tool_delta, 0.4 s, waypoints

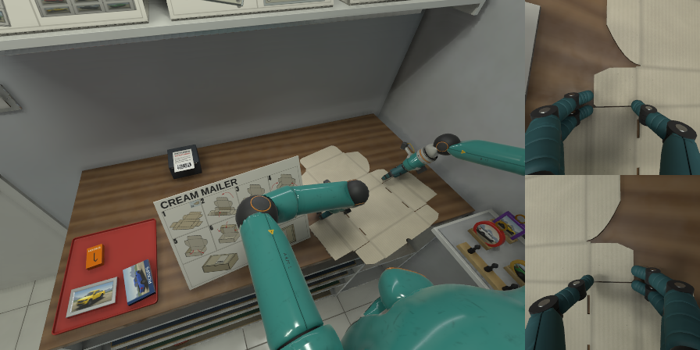R 536 738 640, -34 92 22, 83 18 52, 53, tips 0 -35 145, 12 34 147, -12 35 146. L 254 738 476, -1 92 38, 87 -18 46, 53, tips 0 35 145, 12 -34 147, -12 -35 146. Base. Camera 1605, 1 76 65, 100 -1 0

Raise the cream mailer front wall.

R498495497499497501505t500497500i500503500m500503501 L498505493500499496501t500500500i500499500m500500499 B500500500
